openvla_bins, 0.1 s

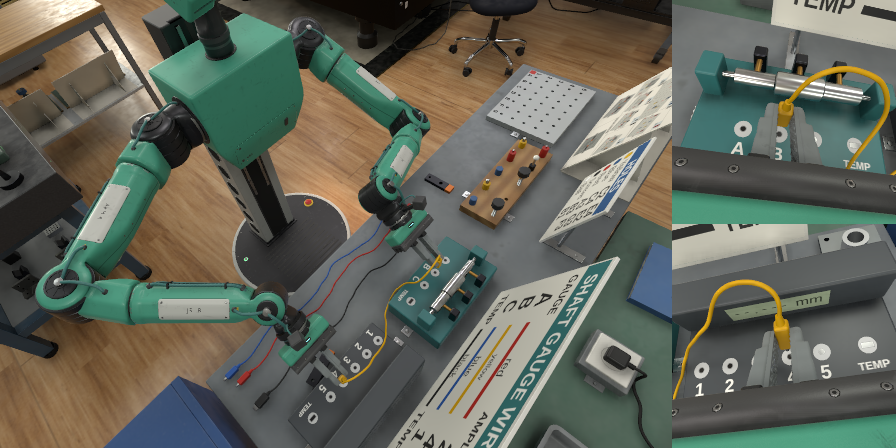R 4 311 754, 65 75 16, -68 66 -33, 13. L 238 84 875, 67 73 9, -67 66 -34, 13. Base. Camera 1726, -11 -55 -82

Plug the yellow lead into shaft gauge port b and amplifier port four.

128 127 128 128 128 128 0 128 128 128 128 128 128 1 128 128 128
